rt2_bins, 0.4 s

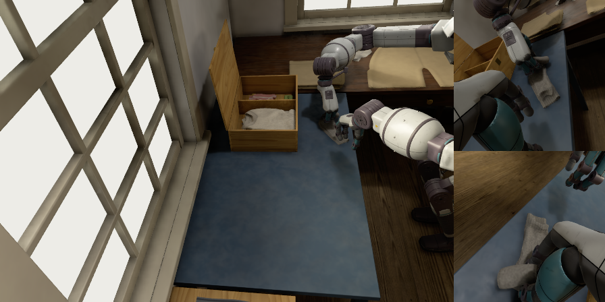R 667 -45 37, 3 -27 -96, -14 95 -27, 8, tips 21 39 154, 30 68 155, 6 67 155. L 606 215 109, 0 0 -100, -47 88 0, 50, tips 21 -23 153, 30 -94 154, 5 -93 154. Base. Camera 829 1408 1156, 18 -72 -67, -98 -14 -11

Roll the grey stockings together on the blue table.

0 127 136 131 77 120 136 255 128 129 128 128 126 128 128 127 127 128 128 128 128 128 128 147 128 128 128 128 128 128 128 128 128 128 128 128
